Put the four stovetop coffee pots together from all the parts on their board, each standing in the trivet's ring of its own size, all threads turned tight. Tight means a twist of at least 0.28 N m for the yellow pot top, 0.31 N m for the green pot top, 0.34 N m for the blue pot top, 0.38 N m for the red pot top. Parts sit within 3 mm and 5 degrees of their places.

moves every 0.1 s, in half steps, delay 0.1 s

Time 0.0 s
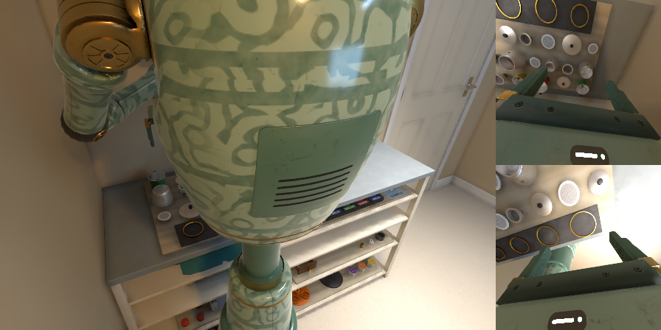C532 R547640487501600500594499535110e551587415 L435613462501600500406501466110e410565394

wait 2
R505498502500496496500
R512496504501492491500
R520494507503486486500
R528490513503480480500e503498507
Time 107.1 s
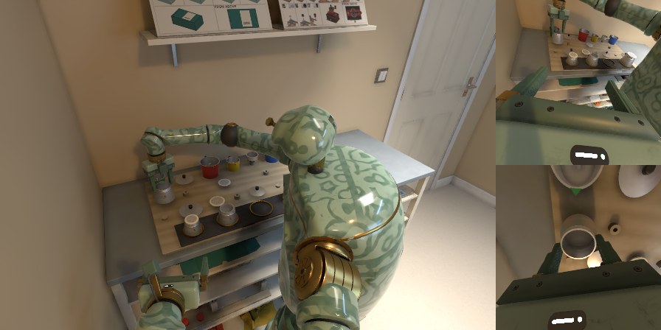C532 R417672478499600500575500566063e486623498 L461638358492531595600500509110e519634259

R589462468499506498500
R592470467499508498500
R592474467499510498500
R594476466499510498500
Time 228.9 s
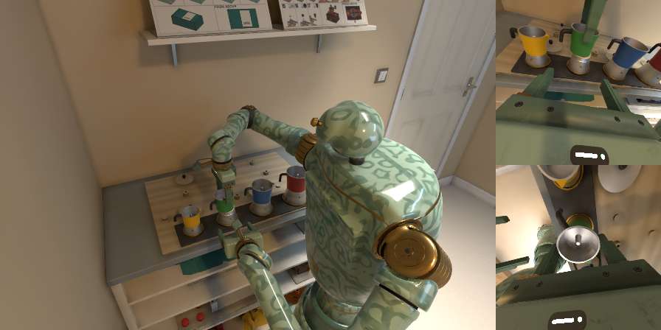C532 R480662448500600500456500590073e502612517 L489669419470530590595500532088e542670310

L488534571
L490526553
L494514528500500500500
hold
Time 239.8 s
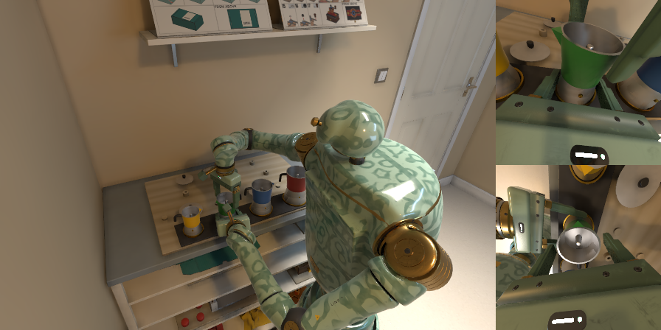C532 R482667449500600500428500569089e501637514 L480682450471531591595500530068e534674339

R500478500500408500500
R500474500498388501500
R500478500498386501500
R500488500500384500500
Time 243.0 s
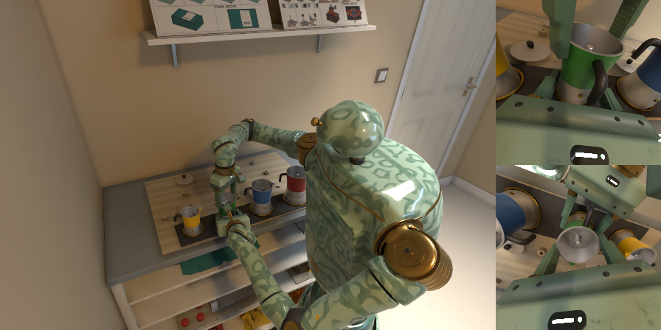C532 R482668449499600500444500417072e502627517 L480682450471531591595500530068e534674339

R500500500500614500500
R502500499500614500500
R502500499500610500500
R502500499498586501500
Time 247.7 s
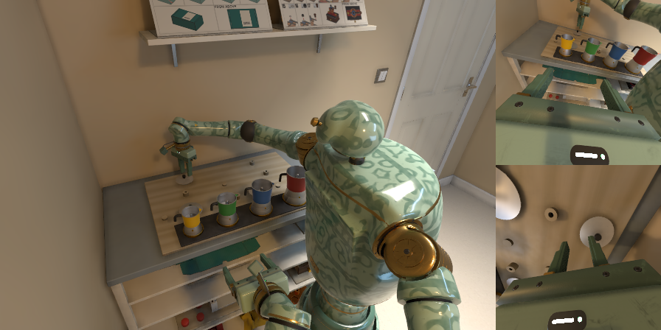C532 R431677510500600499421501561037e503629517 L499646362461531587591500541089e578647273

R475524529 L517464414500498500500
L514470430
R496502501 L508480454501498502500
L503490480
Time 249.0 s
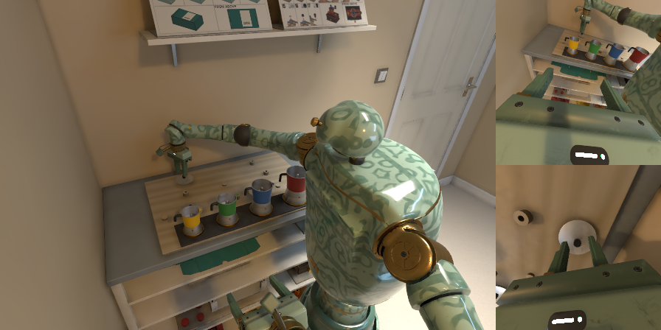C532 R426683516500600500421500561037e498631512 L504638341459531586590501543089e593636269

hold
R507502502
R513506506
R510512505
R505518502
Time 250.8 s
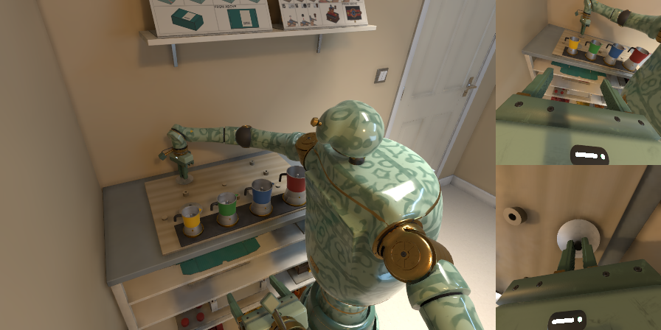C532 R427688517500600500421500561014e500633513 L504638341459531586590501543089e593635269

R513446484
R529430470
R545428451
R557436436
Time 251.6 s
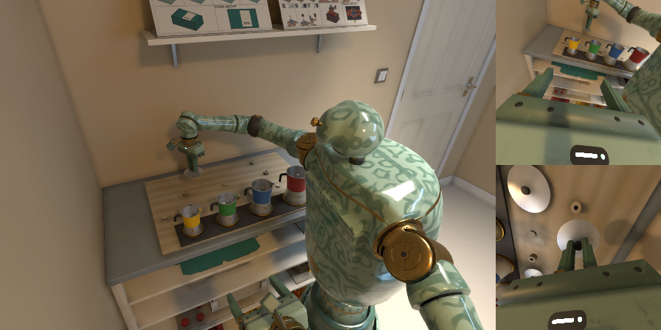C532 R445665497499600501421498561014e510626524 L504638341459531586590501543089e593636269

R573466416
R571470417
R571472417
R572476415
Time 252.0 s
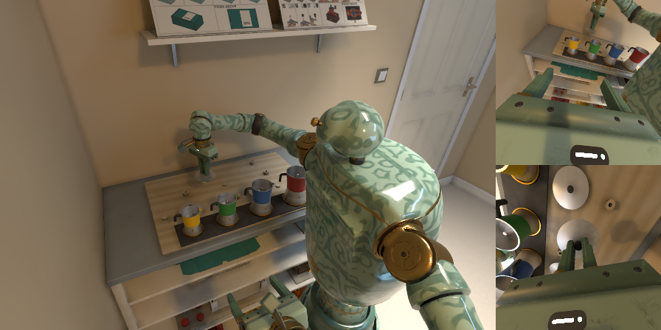C532 R460658479499600500421499561014e512624526 L504638341459531586590501543089e593636269

R572476415
R570478415
R567482419
R556486434
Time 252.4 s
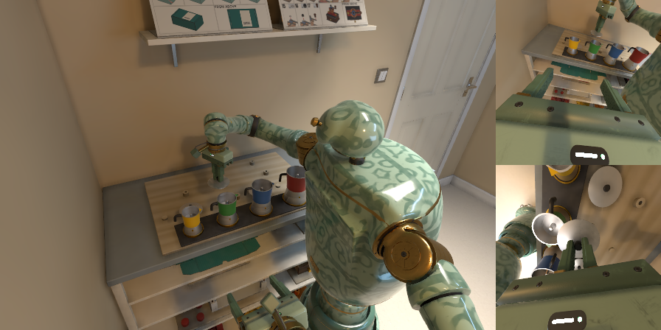C532 R476653461499600500421499561014e507625522 L504638341459531586590501543089e593635269

R542490452e473494474
R523494472499500498500e484490485
Re493494494
hold
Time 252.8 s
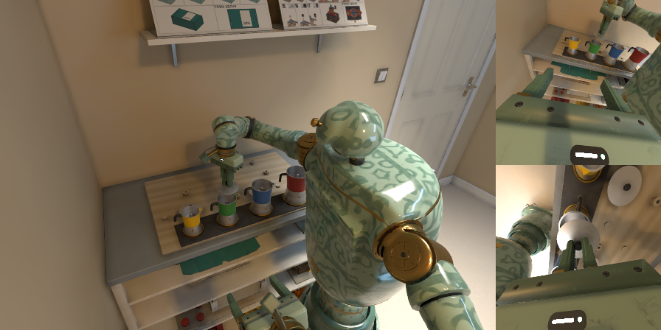C532 R483651452499600500421499561014e501624517 L504638341459531586590501543089e593636269

hold
hold
B500500499
L500500500 B499504491
B496511475
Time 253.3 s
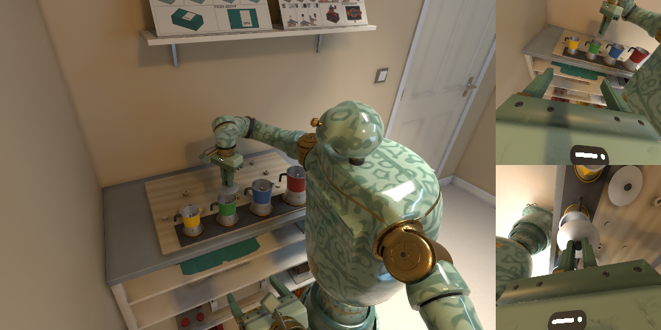C532 R483651452500600500421500562014e501624517 L504638341459531586590501543089e593636269

B493519458
B492526445
B491529437
B491530435
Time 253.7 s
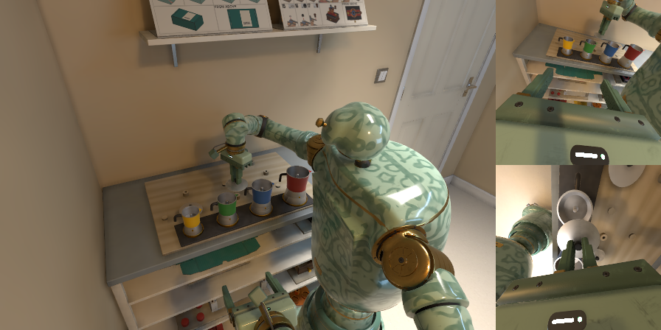C532 R493651458500600500429500570014e518624520 L501638345469531590595501533089e581636263

B491529438
B492525445
B494519457
B496512474
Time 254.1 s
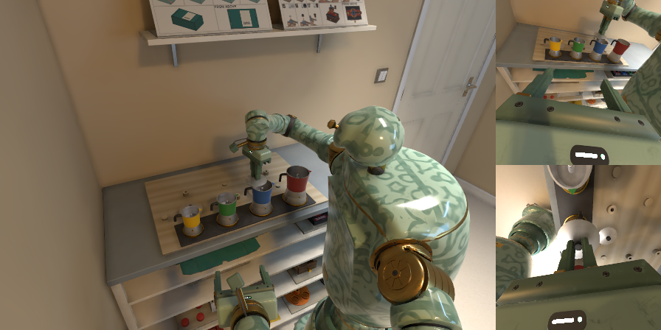C532 R511651465499600500443500582014e547624521 L497638352486531594599501514089e560636257

hold
hold
hold
hold
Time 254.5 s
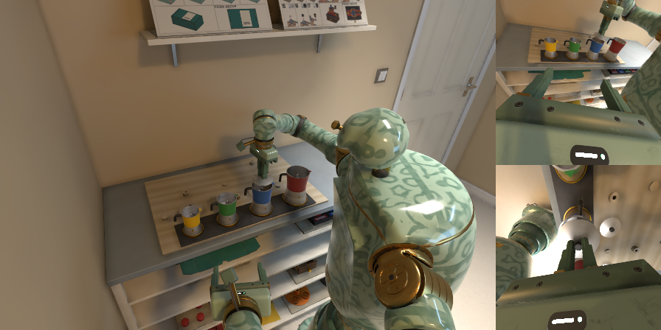C532 R515651466499600500447500585014e554624520 L496638354490531595600501510089e555636256

R502498499
hold
hold
R508506499
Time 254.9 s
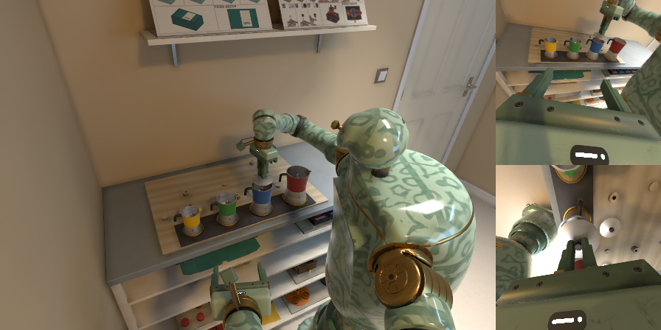C532 R515651466500600500447500585014e554624520 L496638354490531595599501510089e555636256

R514512497
R512510498
hold
hold
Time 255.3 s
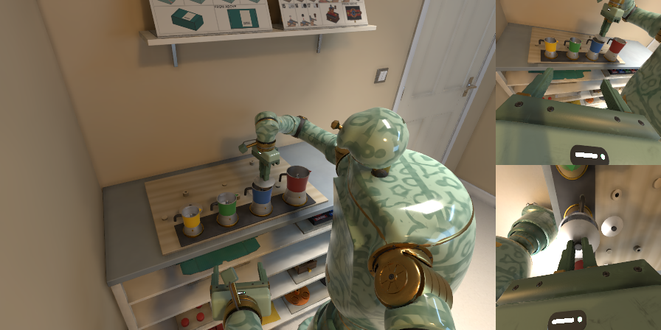C532 R517653466499600500447500585014e555625521 L496638354490531595599501510089e555636256

hold
R493502498499500498500
R486506497
R489510498
R496514500
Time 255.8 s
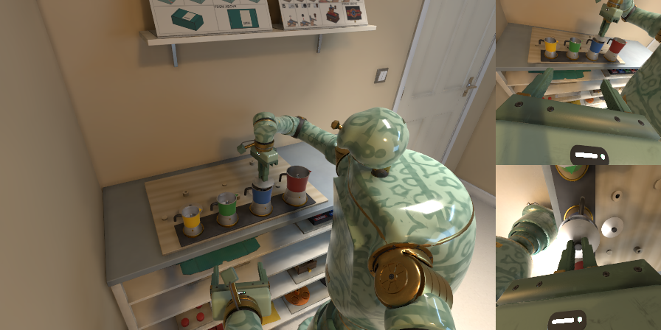C532 R516654465500600500447501585014e554626520 L496638354490531595599501510089e555636256

R502516499
R502514499
R500508500
hold
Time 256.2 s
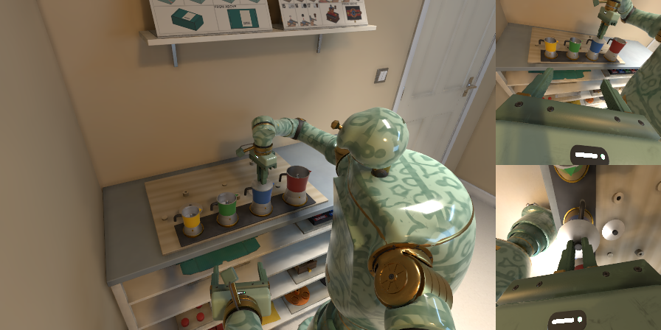C532 R515657465500600500447500585014e554627520 L496638354490531595599501510089e555636256

R501502502
hold
hold
R502500499
R502500499500500500522
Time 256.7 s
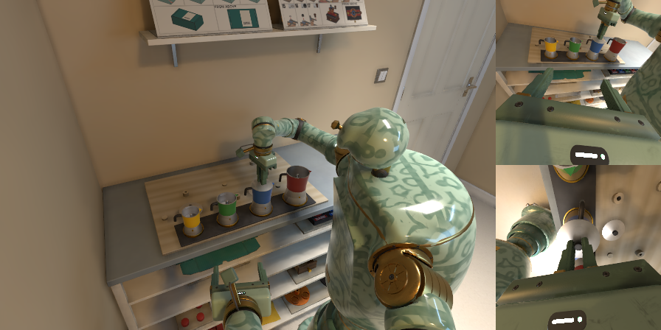C532 R515658465500600500447500585014e554627520 L496638354490531595599501510089e555636256

hold
hold
hold
R500498500
R500490500
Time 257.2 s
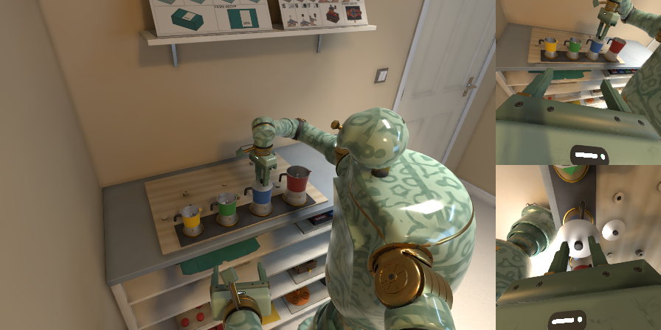C532 R515658465500600500447500585036e554628520 L496638354490531595599501510089e555636256

R500482500
R502480499
R502480499
hold
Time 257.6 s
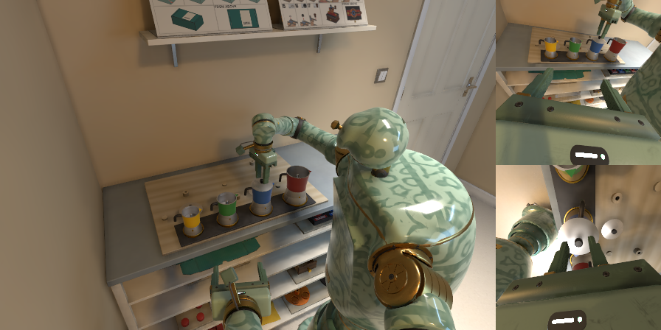C532 R515654465500600500447500585036e554626520 L496638354490531595599501510089e555636256

R501496502
hold
R500498500
R500494500
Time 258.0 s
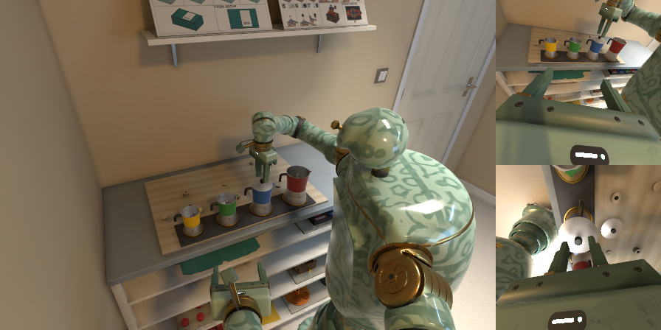C532 R515653465500600500447500585036e553625520 L496638354490531595599501510089e555636256

R503474501
R507452506
R518434519
R531428537e540446515
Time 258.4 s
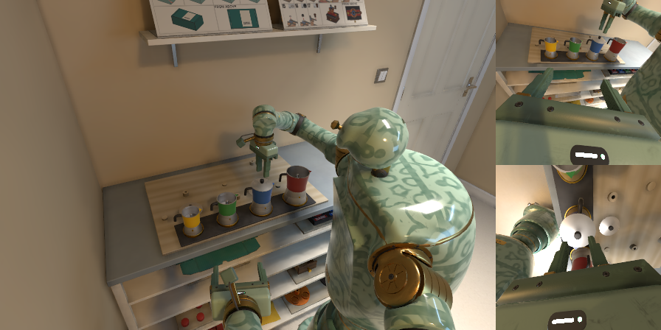C532 R515646466500600500447500585036e553622520 L496638354490531595599501510089e555636256

R549446556
R561472569
R565498576
R565518576
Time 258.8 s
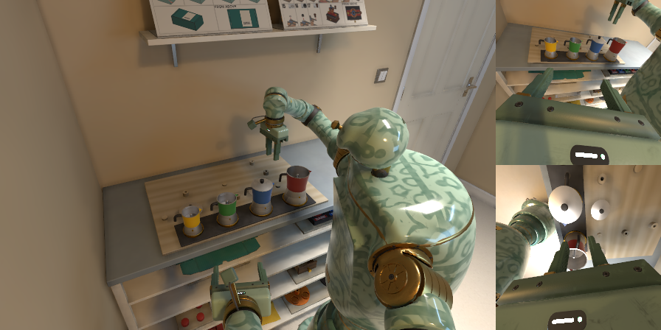C532 R524637477500600499447500585036e567614525 L496638354490531595600501510089e555636256

R564536572
R561546571
R558554568
R556560562
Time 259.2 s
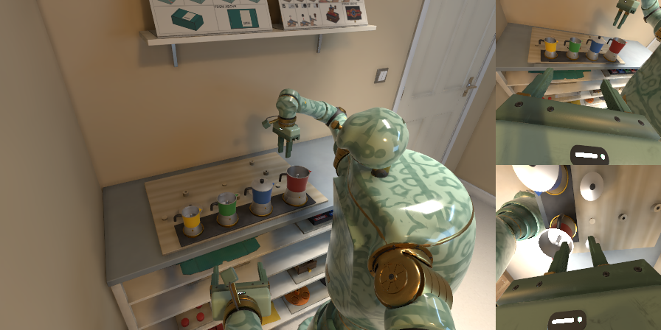C532 R539645495500600499447501585036e594618528 L496638354490531595599501510089e555636256

R552564557
R549570556
R543576552e576516469
R539580547e560522471
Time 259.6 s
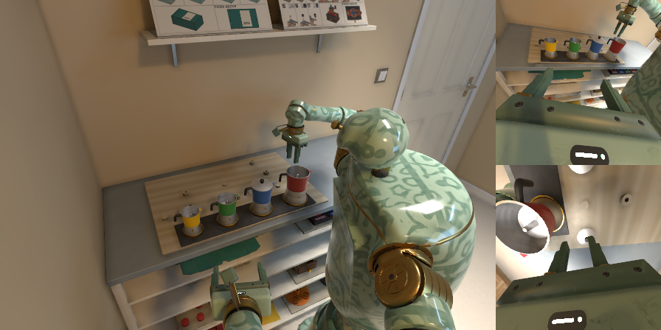C532 R549658507500600499447501585036e617620523 L496638354490531595599501510089e555636256

R535582540
R529580532
R521570522
R512552515
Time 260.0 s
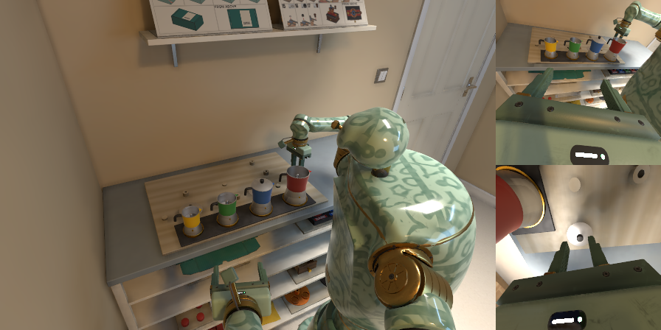C532 R557676516501600499447501585036e628623517 L496638354490531595599501510089e555636256

R505528507
hold
hold
hold
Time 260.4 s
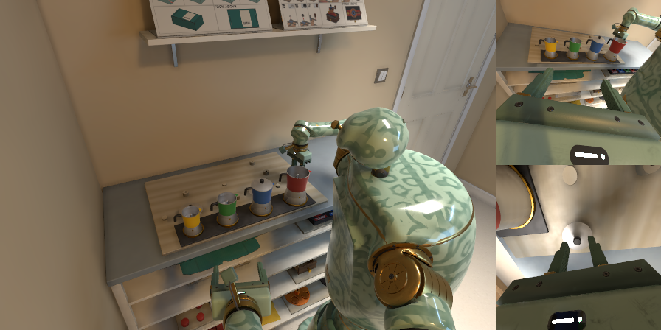C532 R558683518501600500447500585036e630624516 L496638354490531595599501510089e555636256

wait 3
R501498502
hold
R500500500
hold
hold
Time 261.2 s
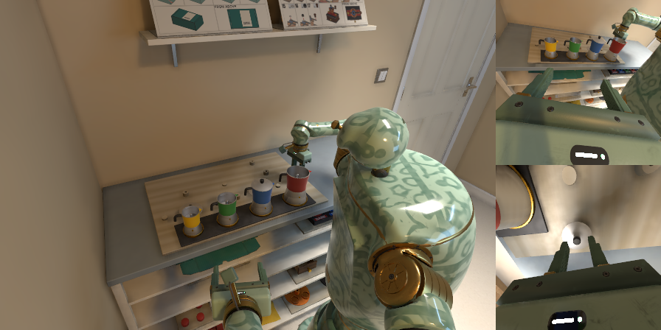C532 R558683518501600500447500585036e630624516 L496638354490531595599501510089e555636256

R501510497
R502522495
R503524497501500502500
R502518499
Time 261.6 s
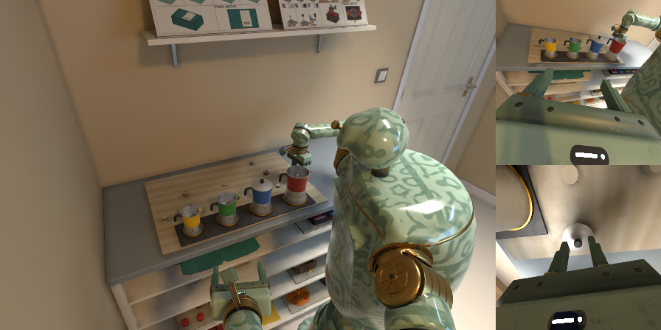C532 R558686517501600500447500584036e630624516 L496638354490531595599501510089e555636256

R502510499
hold
R500500500
R500500500500500500464e502506499
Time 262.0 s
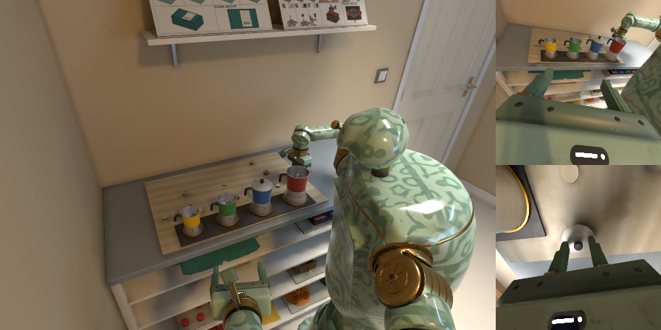C532 R558688517500600500447500585036e630625516 L496638354490531595599501510089e555636256

Re502506499
hold
hold
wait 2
R494476496
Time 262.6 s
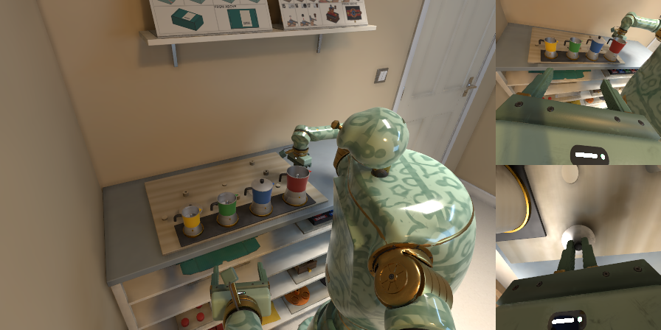C532 R558688517500600500447500585014e630626516 L496638354490531595599501510089e555636256

R488452490
R472434477
R455426466
R443428457e428496536
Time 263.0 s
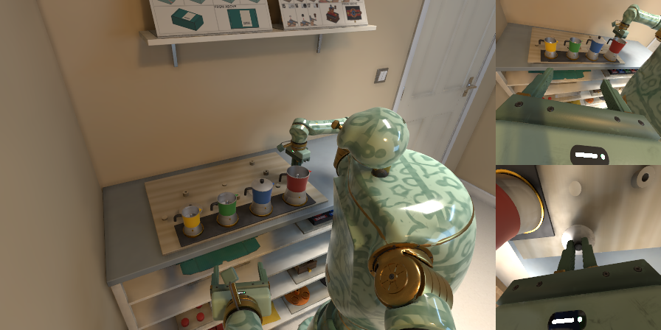C532 R555679515500600501447499585014e628624518 L496638354490531595599501510089e555636256

R437434451
R431438449
R428442446
R427446444
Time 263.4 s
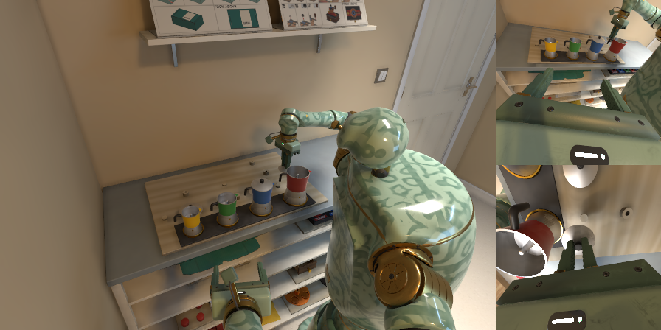C532 R540663503500600501447499585014e610622525 L496638354490531595599501510089e555636256

R427450444
R425454445
R425458443
R422460442
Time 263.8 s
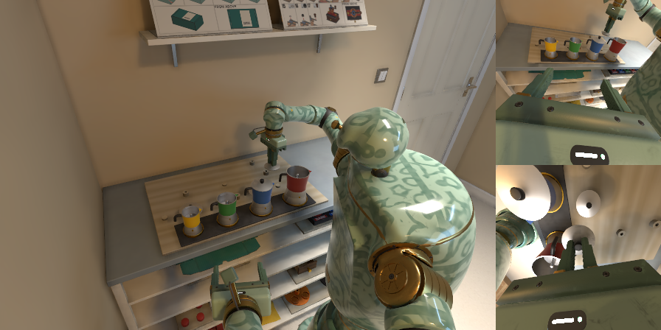C532 R524653490500600500447500585014e585618528 L496638354490531595599501510089e555636256

R421462440
R421466440e399474470
R421468440e404468462
R420472441e408472454
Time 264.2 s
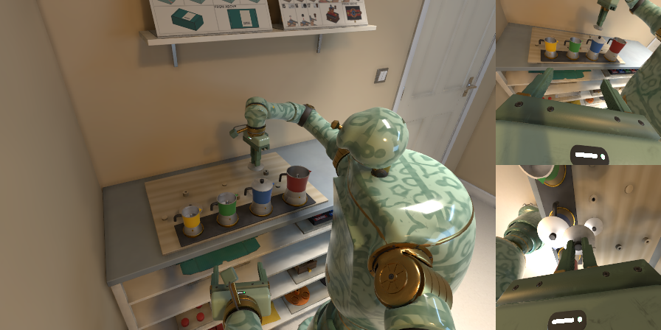C532 R507645477500600500447500585014e561613523 L496638354490531595599501510089e555636256

R420478441
R419482439
R416486438
R416492438
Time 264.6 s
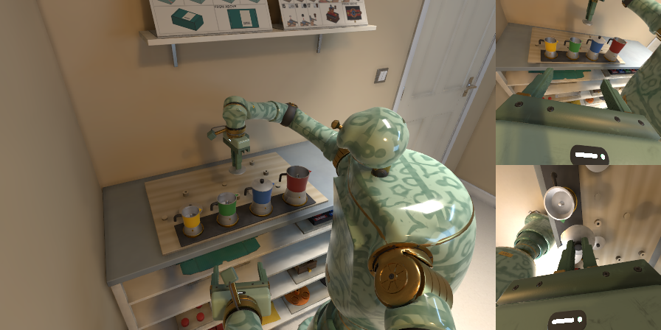C532 R491640465501600500447500585014e541608511 L496638354490531595599501510089e555636256

R417498440
R417508440
R418516441
R420530443
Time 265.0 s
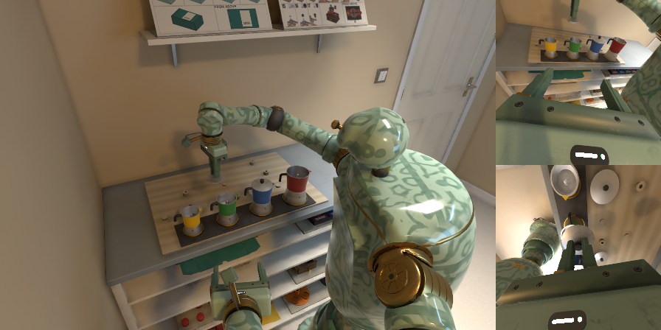C532 R473640451501600500447500585014e526605495 L496638354490531595599501510089e555636256

R424544446
R433558455
R445568463
R460564474
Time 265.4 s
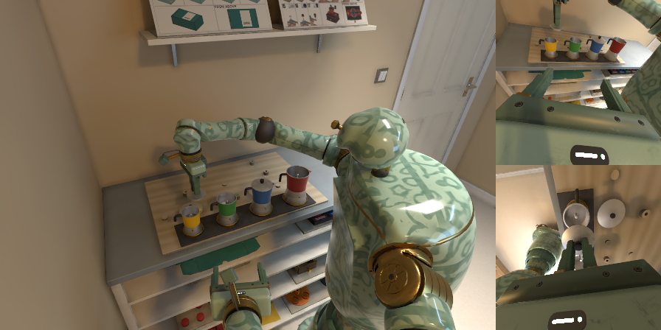C532 R456651438501600500447500585014e516609478 L496638354490531595599501510089e555636256

R475554486
R488532496
hold
hold
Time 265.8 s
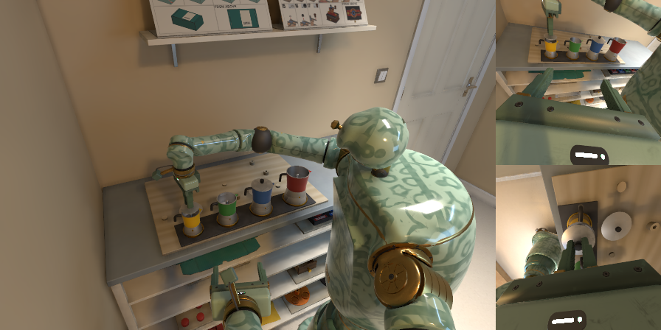C532 R451660434500600500447500585014e513615471 L496638354490531595599501510089e555636256

hold
hold
R501512504
R502522506499500498500
R501522504
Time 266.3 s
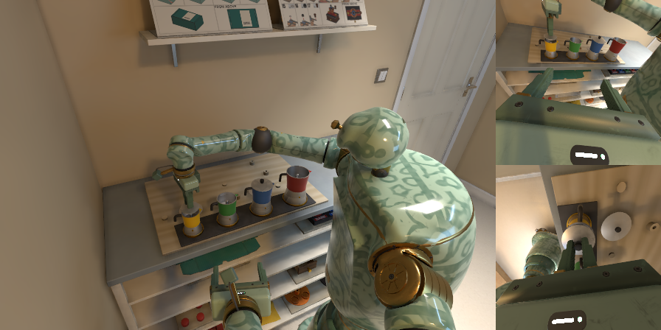C532 R451661435500600500447500585014e513616471 L496638354490531595599501510089e555636256

R501516502
R500508500
R502504499
hold
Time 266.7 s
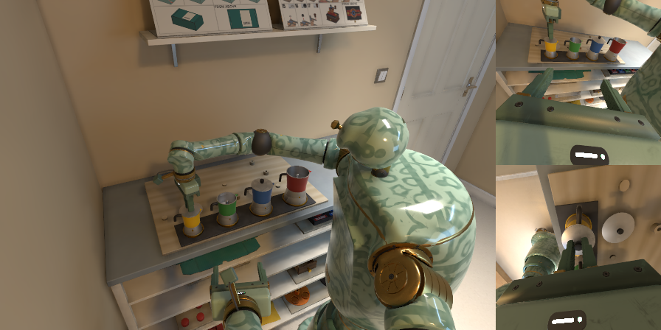C532 R451665435500600500447500585014e513618471 L496638354490531595599501510089e555636256

hold
R502502499500500500522
hold
hold
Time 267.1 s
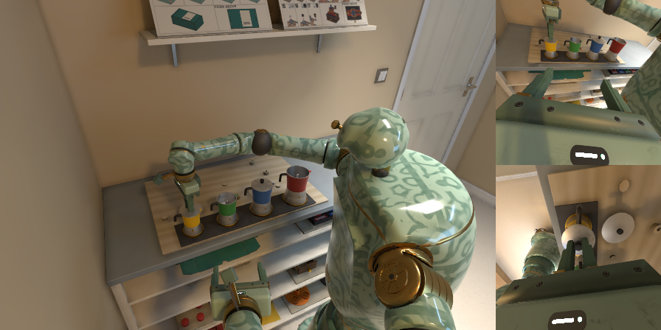C532 R451665435500600500447500585014e513618472 L496638354490531595599501510089e555636256

R501498502
R501496502
R501490502
R502482499
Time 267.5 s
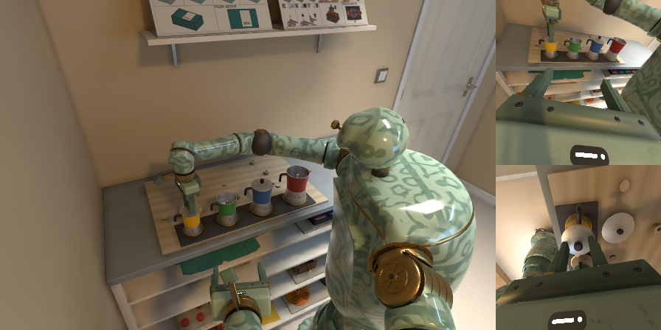C532 R451665435500600500447500585036e513618472 L496638354490531595599501510089e555636256

R502478499
R502478499
R500486500
hold
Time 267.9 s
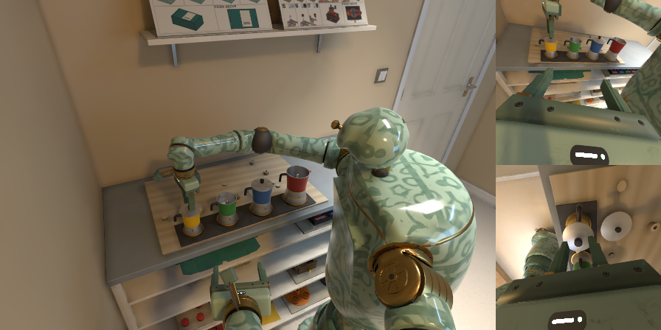C532 R451661435500600500447500585036e513616471 L496638354490531595599501510089e555636256

hold
R501478504
R498460511500498500500
R493470537500496500500
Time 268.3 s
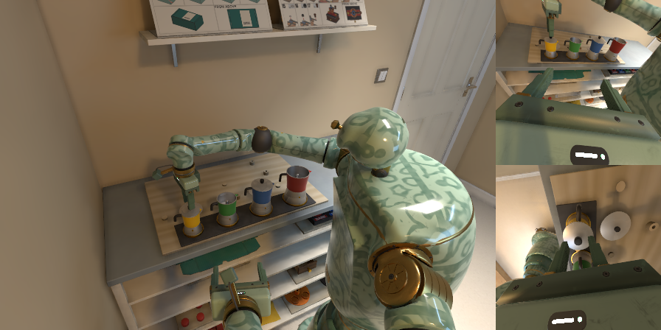C532 R451659436500600500447500585036e513614471 L496638354490531595599501510089e555636256

R487494561500494500500
R483526573500494500500
R482552571500494500500
R485568561500494500500
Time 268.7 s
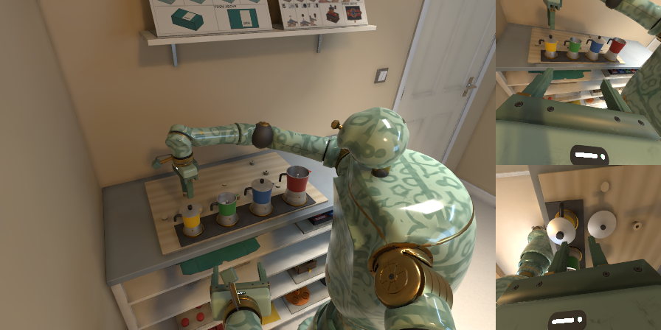C532 R448658447500600500443500582036e514613474 L496638354490531595599501510089e555636256

R486574554500494500500
R489574549500494500500
R490572542501496502500
R494560528501496502500
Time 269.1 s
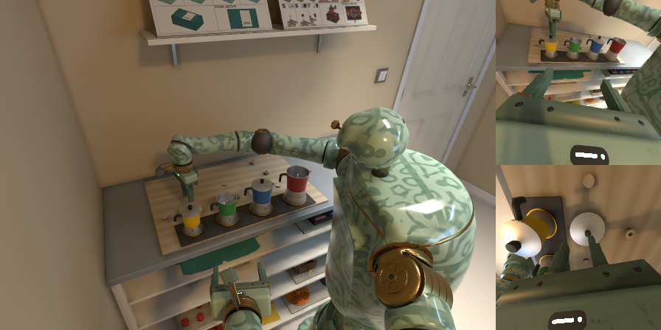C532 R445673459501600500440501580036e514621477 L496638354490531595599501510089e555636256

R496544519
R498522507
R501506502
hold
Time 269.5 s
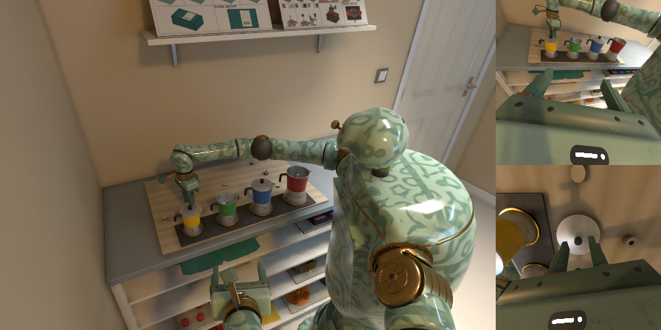C532 R444684464501600500438501579036e515626476 L496638354490531595599501510089e555636256

hold
R504510499
R504520500
R504520500
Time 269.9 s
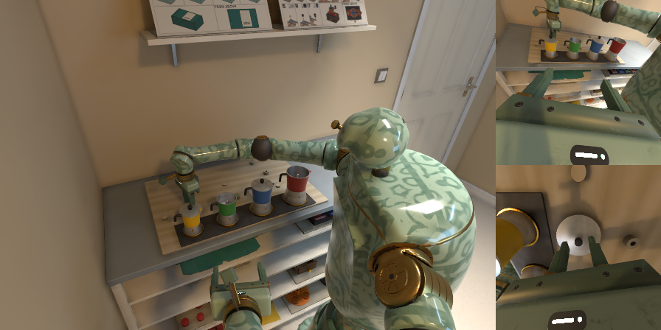C532 R444685463500600500438500578036e515627477 L496638354490531595599501510089e555636256

R503516501
hold
R500502500
hold
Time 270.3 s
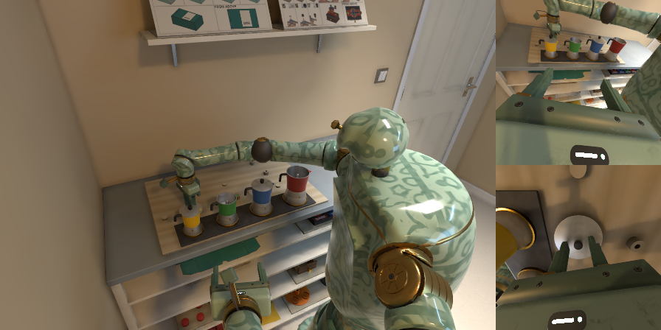C532 R444688464500600500438500579036e515629477 L496638354490531595599501510089e555636256

R502500499501500502464
hold
hold
hold
